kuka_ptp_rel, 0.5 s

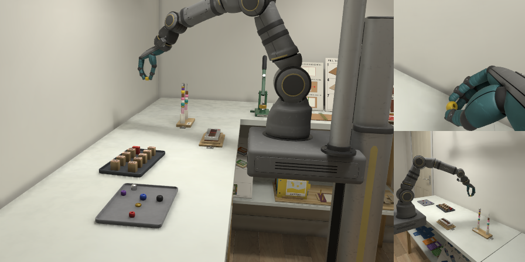R joints 0 20 -29 92 22 35 -19, 543 -194 1017, 0 0 -100, 94 -34 0, 9, tips 12 29 104, 20 52 105, 6 50 105. Torso joints 517. Base. Camera 182 1262 1174, 12 -97 -23, -99 -13 3

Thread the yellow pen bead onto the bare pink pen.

PTP_REL {A1 20.98, A2 8.28, A3 2.98, A4 -11.75, A5 12.55, A6 8.17, A7 -18.88}
GRIP(0.0)
